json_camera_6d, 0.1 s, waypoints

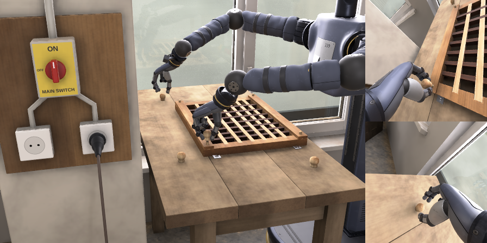R -90 -143 1821, 2 93 37, -84 -19 51, 38, tips 15 20 125, 24 73 125, 6 74 125, -10 40 66, -21 39 60. L 80 46 1293, 2 93 36, 84 18 -51, 14, tips 15 -32 123, 23 -61 125, 6 -60 125, -10 -43 56, -22 -42 51. Base. Camera 587, -2 -93 -37
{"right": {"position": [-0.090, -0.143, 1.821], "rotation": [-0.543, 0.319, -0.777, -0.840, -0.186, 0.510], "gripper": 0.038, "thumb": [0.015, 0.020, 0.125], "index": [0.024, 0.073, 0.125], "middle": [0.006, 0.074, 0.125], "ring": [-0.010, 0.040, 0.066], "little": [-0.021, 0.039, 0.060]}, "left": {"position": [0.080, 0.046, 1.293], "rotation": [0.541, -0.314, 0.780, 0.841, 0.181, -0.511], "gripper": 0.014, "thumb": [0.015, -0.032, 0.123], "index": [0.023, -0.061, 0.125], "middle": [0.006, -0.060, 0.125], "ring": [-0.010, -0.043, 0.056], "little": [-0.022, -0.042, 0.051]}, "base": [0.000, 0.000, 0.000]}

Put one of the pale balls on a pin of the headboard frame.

{"right": {"position": [-0.090, -0.144, 1.821], "rotation": [-0.537, 0.316, -0.782, -0.844, -0.186, 0.504], "gripper": 0.038, "thumb": [0.015, 0.020, 0.125], "index": [0.024, 0.074, 0.125], "middle": [0.006, 0.074, 0.125], "ring": [-0.009, 0.040, 0.066], "little": [-0.021, 0.040, 0.060]}, "left": {"position": [0.080, 0.047, 1.294], "rotation": [0.538, -0.316, 0.781, 0.843, 0.187, -0.505], "gripper": 0.001, "thumb": [0.016, -0.039, 0.121], "index": [0.023, -0.057, 0.124], "middle": [0.006, -0.056, 0.124], "ring": [-0.010, -0.044, 0.055], "little": [-0.021, -0.041, 0.051]}, "base": [0.000, 0.000, -0.001]}
